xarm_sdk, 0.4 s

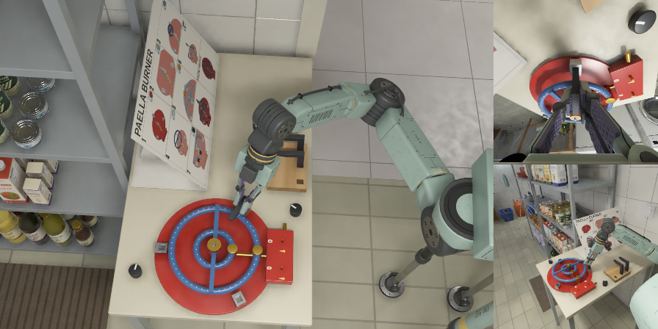R 685 -22 98, 18 40 -90, -91 41 0, 12. Camera 628 482 1323, 5 -44 -90, -99 -15 3
arm.set_servo_cartesian([684.5, -22.2, 97.6, -179.8, 26.2, -114.1])
arm.set_gripper_position(82)

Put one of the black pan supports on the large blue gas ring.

arm.set_servo_cartesian([684.4, -22.3, 95.9, -179.8, 26.2, -114.1])
arm.set_gripper_position(191)
